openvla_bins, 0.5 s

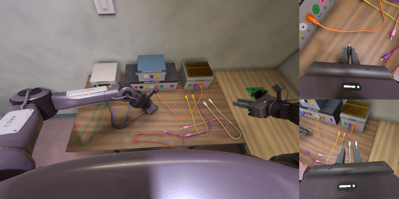R 432 13 567, -34 -16 93, 88 -41 25, 24. L 33 48 717, 43 24 87, 52 72 -45, 12. Base. Camera 1476, 0 -53 -85

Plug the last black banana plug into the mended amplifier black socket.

128 128 128 128 128 128 56 111 98 104 128 92 70 0 128 128 128
